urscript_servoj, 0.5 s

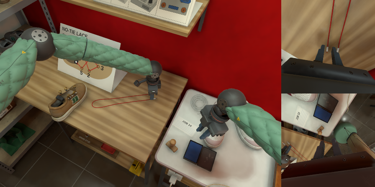R joints 106 81 -114 123 -78 78 102, 570 -431 196, -11 24 -97, -90 -44 0, 24. L joints 95 1 -123 73 106 -61 174, 831 -174 36, 0 0 -100, 96 30 0, 24. Torso joints 664. Base. Camera 151 -287 928, 60 16 -79, 24 -97 -1
servoj([1.8571, 1.4178, -1.9835, 2.1426, -1.3555, 1.3689, 1.7871]) # right
rq_move(198) # right
servoj([1.6666, 0.0163, -2.1423, 1.2737, 1.8503, -1.0564, 3.0299]) # left
rq_move(200) # left
set_torso([0.664])
set_base([0.000, 0.000, 0.0000])

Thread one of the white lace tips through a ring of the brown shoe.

servoj([1.8549, 1.4160, -1.9850, 2.1420, -1.3573, 1.3661, 1.7879]) # right
servoj([1.7802, -0.1109, -2.4230, 1.2596, 2.1649, -0.8544, 3.0239]) # left
set_torso([0.666])
set_base([0.000, 0.000, 0.0002])
